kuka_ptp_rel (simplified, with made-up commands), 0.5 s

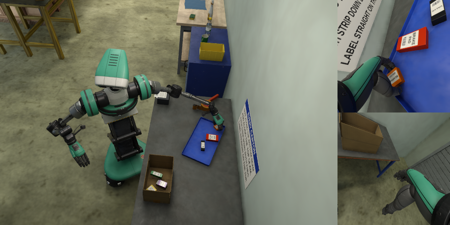R joints 0 59 36 132 75 -95 9, 379 -350 1079, 0 0 -100, 97 26 0, 96, tips 15 -10 123, 21 104 124, 4 104 126, -12 105 122, -28 103 103. L joints 4 62 14 47 82 -47 -52, 374 754 801, -2 18 -98, -99 -10 1, 54, tips 15 -11 125, 24 -81 125, 6 -81 126, -10 -40 66, -21 -39 59. Torso joints 279. Base. Camera 1302 -220 2457, -58 30 -76, 43 90 3

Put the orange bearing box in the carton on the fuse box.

R: GRIP(95.9)
L: GRIP(32.8)
L: SET_thumb({thumb_x 0.2, thumb_y -6.5, thumb_z -0.9})
L: SET_index({index_x 0.2, index_y 3.5, index_z -0.9})
L: SET_middle({middle_x 0.0, middle_y 3.9, middle_z -0.7})
